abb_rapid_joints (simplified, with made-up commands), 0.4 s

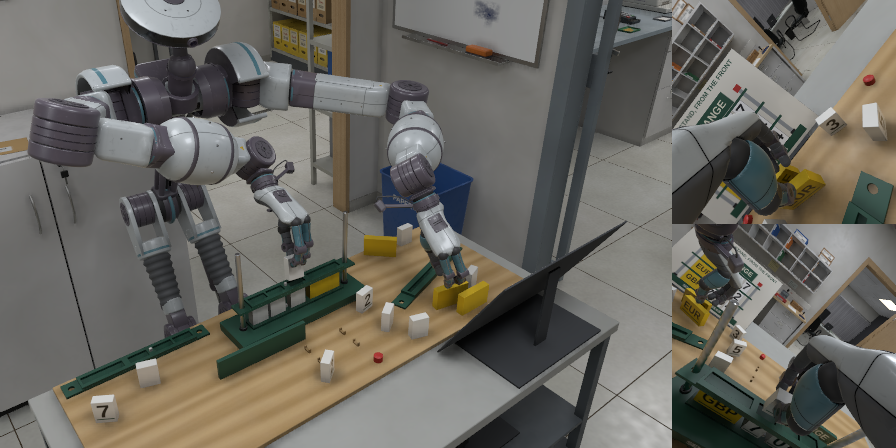R joints 136 27 -116 130 45 -85 109, 628 4 166, 23 -10 -97, 97 1 23, 15, tips 22 41 152, 30 75 154, 6 76 154. L joints 105 53 -84 99 50 -65 37, 837 293 107, 6 24 -97, -98 20 -1, 26, tips 21 -35 153, 30 -82 155, 5 -81 154. Torso joints 454. Base. Camera 1683 -665 988, -69 52 -51, 60 80 0
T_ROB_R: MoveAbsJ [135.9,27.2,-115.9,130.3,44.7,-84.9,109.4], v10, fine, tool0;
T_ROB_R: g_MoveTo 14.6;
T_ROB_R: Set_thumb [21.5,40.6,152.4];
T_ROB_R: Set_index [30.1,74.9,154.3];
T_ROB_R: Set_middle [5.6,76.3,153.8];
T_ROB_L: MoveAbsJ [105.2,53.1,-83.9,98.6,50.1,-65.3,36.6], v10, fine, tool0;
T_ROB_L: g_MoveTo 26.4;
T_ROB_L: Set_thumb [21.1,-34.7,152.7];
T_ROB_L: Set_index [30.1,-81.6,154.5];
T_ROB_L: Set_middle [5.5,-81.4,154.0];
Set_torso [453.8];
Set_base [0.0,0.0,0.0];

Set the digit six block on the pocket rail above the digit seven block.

T_ROB_R: MoveAbsJ [135.1,26.3,-117.1,130.6,43.0,-85.7,111.5], v40, fine, tool0;
T_ROB_R: g_MoveTo 0.2;
T_ROB_R: Set_thumb [23.7,61.2,145.3];
T_ROB_R: Set_index [29.8,60.8,149.5];
T_ROB_R: Set_middle [5.9,69.9,151.2];
T_ROB_L: MoveAbsJ [105.2,53.2,-83.9,98.7,50.1,-65.3,36.7], v10, fine, tool0;
T_ROB_L: g_MoveTo 26.6;
T_ROB_L: Set_thumb [21.3,-35.2,152.9];
T_ROB_L: Set_index [30.1,-80.9,154.5];
T_ROB_L: Set_middle [5.5,-81.2,154.0];
Set_base [-0.1,0.0,0.0];
